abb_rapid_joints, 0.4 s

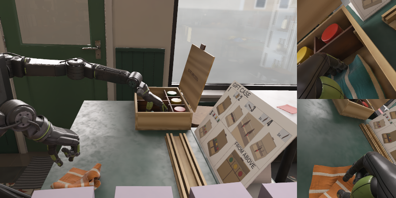R joints 95 77 -89 122 90 -57 6, 420 -255 902, 0 1 -100, 77 64 0, 8, tips 15 30 124, 16 63 125, 6 44 74, -10 40 66, -22 39 60. L joints 88 11 -99 28 83 -49 26, 745 178 824, 0 -1 -100, -100 -4 0, 81, tips 15 -1 126, 21 -96 127, 4 -97 126, -12 -97 121, -27 -97 106. Torso joints 310. Base. Camera 614 -832 1347, 9 92 -38, 100 -8 4
T_ROB_R: MoveAbsJ [94.7,77.5,-89.1,122.3,90.0,-57.0,6.5], vmax, fine, tool0;
T_ROB_R: g_MoveTo 8.4;
T_ROB_R: Set_thumb [15.1,30.0,124.0];
T_ROB_R: Set_index [15.5,63.3,125.3];
T_ROB_R: Set_middle [6.3,43.6,74.4];
T_ROB_R: Set_ring [-9.7,40.3,65.9];
T_ROB_R: Set_little [-21.7,39.0,59.7];
T_ROB_L: MoveAbsJ [87.5,10.6,-99.5,27.8,82.8,-48.5,26.1], vmax, fine, tool0;
T_ROB_L: g_MoveTo 81.3;
T_ROB_L: Set_thumb [14.9,-0.5,126.3];
T_ROB_L: Set_index [20.8,-96.3,127.0];
T_ROB_L: Set_middle [4.0,-97.3,125.6];
T_ROB_L: Set_ring [-12.3,-96.7,121.3];
T_ROB_L: Set_little [-27.5,-97.2,106.0];
Set_torso [310.0];
Set_base [0.0,0.0,0.0];

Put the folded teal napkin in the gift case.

T_ROB_R: MoveAbsJ [94.7,77.4,-89.1,122.2,90.0,-57.1,6.5], vmax, fine, tool0;
T_ROB_R: g_MoveTo 8.5;
T_ROB_R: Set_thumb [15.9,29.5,124.3];
T_ROB_R: Set_index [15.4,63.0,125.2];
T_ROB_R: Set_middle [6.2,43.0,73.8];
T_ROB_R: Set_ring [-9.8,39.9,66.3];
T_ROB_R: Set_little [-21.5,38.9,59.7];
T_ROB_L: MoveAbsJ [87.2,10.3,-99.4,27.2,82.9,-48.3,25.7], vmax, fine, tool0;
T_ROB_L: g_MoveTo 84.6;
T_ROB_L: Set_thumb [14.8,1.4,125.5];
T_ROB_L: Set_index [20.8,-98.6,127.0];
T_ROB_L: Set_middle [4.0,-98.2,125.6];
T_ROB_L: Set_ring [-12.3,-96.3,121.3];
T_ROB_L: Set_little [-27.5,-96.2,106.0];
